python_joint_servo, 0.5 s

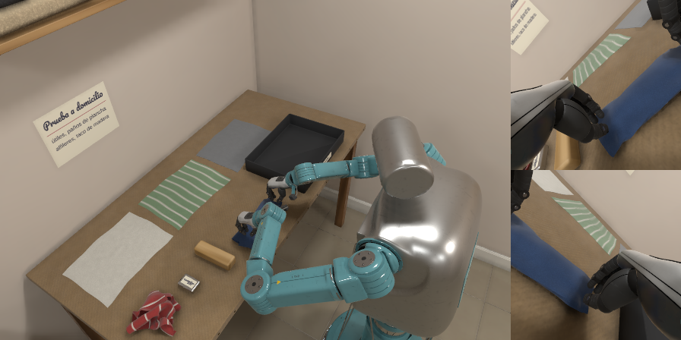R joints 53 23 -54 104 15 -86 55, 561 -98 859, 9 0 -100, 100 0 9, 10, tips 16 33 124, 21 59 125, 4 58 125. L joints 71 31 -78 104 26 -79 73, 560 101 859, 9 0 -100, -100 0 -9, 11, tips 16 -33 124, 21 -59 125, 4 -58 125. Torso joints 267. Base. Camera -8 806 2006, 43 -59 -68, -84 -55 -6
right.servo_j([0.925, 0.399, -0.949, 1.814, 0.256, -1.503, 0.966])
right.gripper.move(0.010)
right.move_thumb(0.016, 0.033, 0.124)
right.move_index(0.021, 0.059, 0.125)
right.move_middle(0.004, 0.058, 0.125)
left.servo_j([1.243, 0.535, -1.363, 1.822, 0.458, -1.386, 1.280])
left.gripper.move(0.011)
left.move_thumb(0.016, -0.033, 0.124)
left.move_index(0.021, -0.059, 0.125)
left.move_middle(0.004, -0.058, 0.125)
torso.move(0.267)
base.move(0.000, 0.000, 0.000)

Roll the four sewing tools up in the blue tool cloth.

right.servo_j([0.943, 0.385, -0.942, 1.758, 0.282, -1.488, 0.940])
right.gripper.move(0.000)
right.move_thumb(0.015, 0.040, 0.124)
right.move_index(0.021, 0.051, 0.126)
right.move_middle(0.004, 0.051, 0.126)
left.servo_j([1.250, 0.520, -1.353, 1.763, 0.487, -1.358, 1.248])
left.gripper.move(0.000)
left.move_thumb(0.015, -0.040, 0.124)
left.move_index(0.021, -0.052, 0.125)
left.move_middle(0.004, -0.050, 0.125)
